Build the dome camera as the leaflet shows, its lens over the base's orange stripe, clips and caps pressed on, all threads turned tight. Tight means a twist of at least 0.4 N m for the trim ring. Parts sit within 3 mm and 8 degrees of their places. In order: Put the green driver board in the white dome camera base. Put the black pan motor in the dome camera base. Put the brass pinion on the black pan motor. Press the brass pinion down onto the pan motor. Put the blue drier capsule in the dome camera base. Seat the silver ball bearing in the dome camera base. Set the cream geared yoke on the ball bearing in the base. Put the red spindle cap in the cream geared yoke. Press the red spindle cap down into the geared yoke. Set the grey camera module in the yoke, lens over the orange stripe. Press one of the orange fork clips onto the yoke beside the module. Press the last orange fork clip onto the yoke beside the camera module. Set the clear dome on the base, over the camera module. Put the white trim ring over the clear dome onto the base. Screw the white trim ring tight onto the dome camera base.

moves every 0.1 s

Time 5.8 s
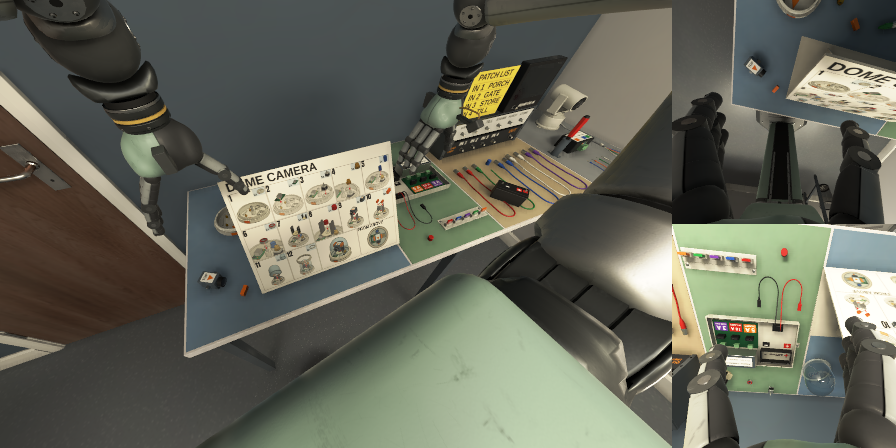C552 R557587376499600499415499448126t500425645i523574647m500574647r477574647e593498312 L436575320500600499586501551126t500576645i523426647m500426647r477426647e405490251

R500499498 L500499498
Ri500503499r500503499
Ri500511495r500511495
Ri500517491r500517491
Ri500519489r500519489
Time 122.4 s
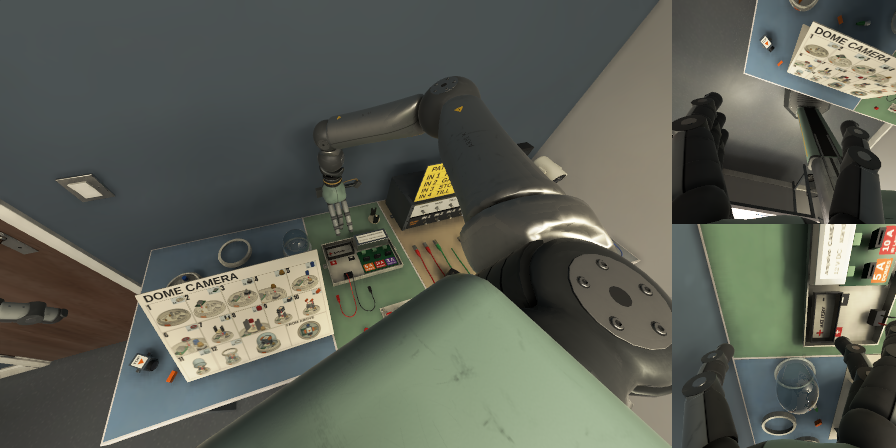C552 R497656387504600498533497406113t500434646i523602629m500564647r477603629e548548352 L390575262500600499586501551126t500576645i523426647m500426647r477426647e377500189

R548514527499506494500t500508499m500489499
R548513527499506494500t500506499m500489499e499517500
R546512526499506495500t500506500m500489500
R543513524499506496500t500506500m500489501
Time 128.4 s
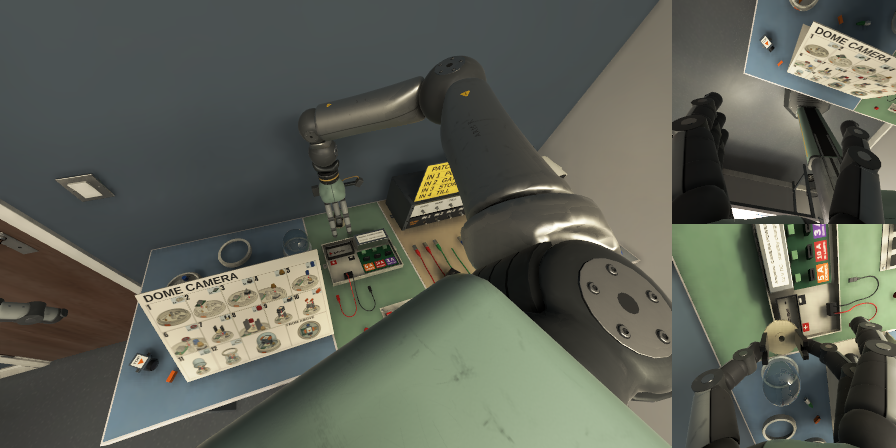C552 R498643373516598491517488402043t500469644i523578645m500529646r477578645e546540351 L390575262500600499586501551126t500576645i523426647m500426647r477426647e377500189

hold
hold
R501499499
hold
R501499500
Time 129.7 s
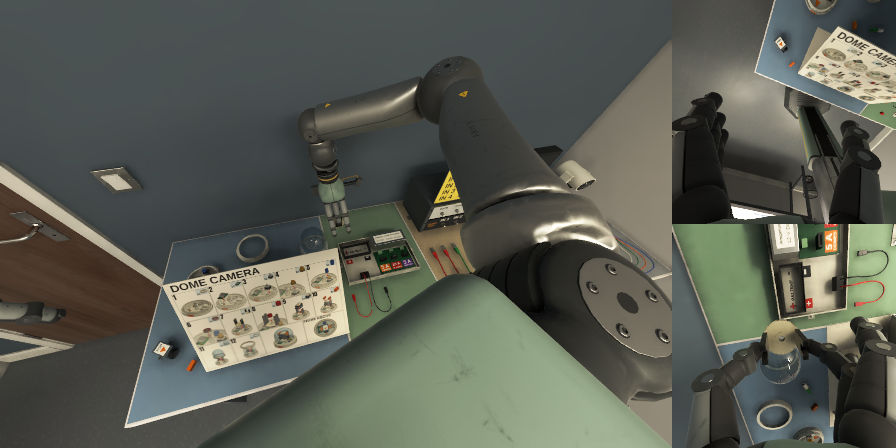C552 R496643373516598490517488402043t500469644i523578645m500529646r477578645e547540350 L389574261499600499586501551126t500576645i523426647m500426647r477426647e376500190

B522552541
R499498497 B524557545
B523556545
B522554544
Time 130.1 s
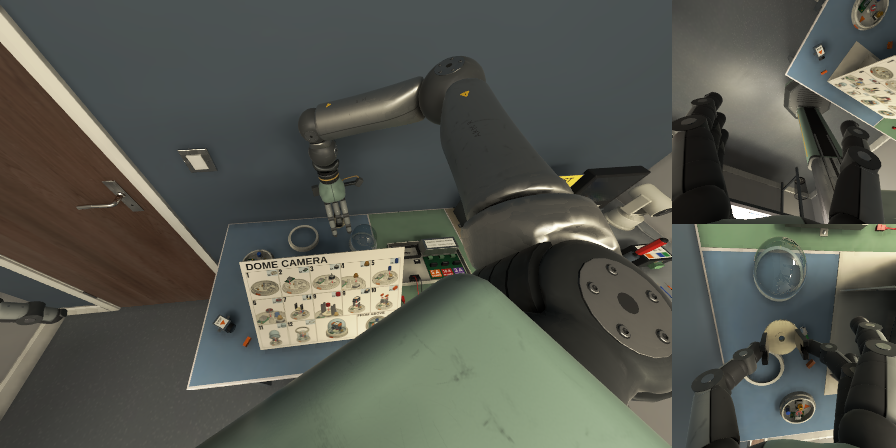C552 R498643373517598491517488402043t500469644i523578645m500529646r477578645e547540351 L391575261500600499586501552126t500576645i523426647m500426647r477426647e378500188

B520548539
B517540532
B513530524
B508518515
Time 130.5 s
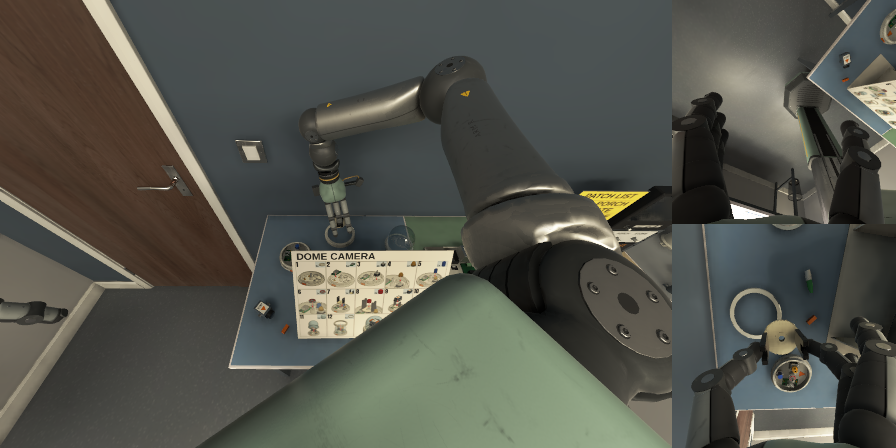C552 R499643373517598491517488402043t500469644i523578645m500529646r477578645e551540351 L391575262500600499586500551126t500576645i523426647m500426647r477426647e380500190

B503507507
hold
hold
R501499499500500501500
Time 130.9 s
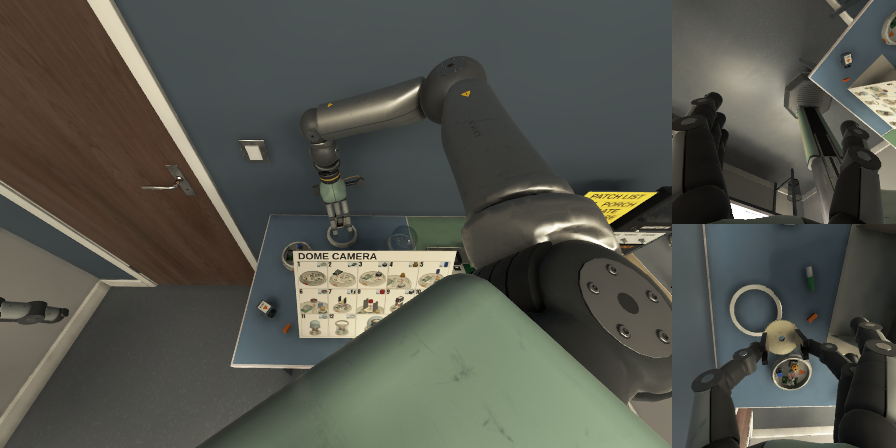C552 R498643373516598491517488402043t500469644i523578645m500529646r477578645e545540351 L391574262499600499586501551126t500576645i523426647m500426647r477426647e375500189

hold
hold
R498499499
hold
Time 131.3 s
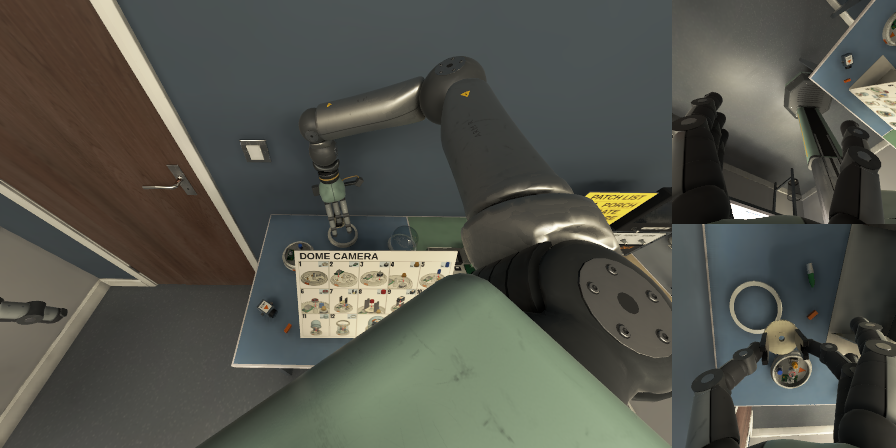C552 R498643373516598491517488402043t500469644i523578645m500529646r477578645e547540351 L390575262500600499586501551126t500576645i523426647m500426647r477426647e377500189

hold
hold
R488506494500487500500
R473513488500474499500
